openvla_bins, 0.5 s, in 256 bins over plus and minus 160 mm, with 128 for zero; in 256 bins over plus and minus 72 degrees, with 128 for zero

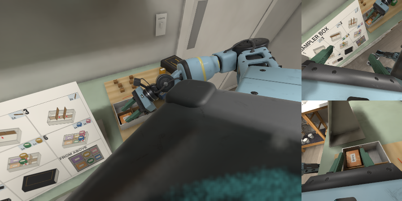R -104 58 489, -76 62 16, -44 -69 58, 50. L -284 114 91, -2 6 100, 90 44 -1, 110. Base. Head -49 49. Camera 1376, 0 -66 -76

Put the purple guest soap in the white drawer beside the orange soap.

146 88 125 123 148 138 116 128 128 128 128 128 128 255 128 128 128 128 128
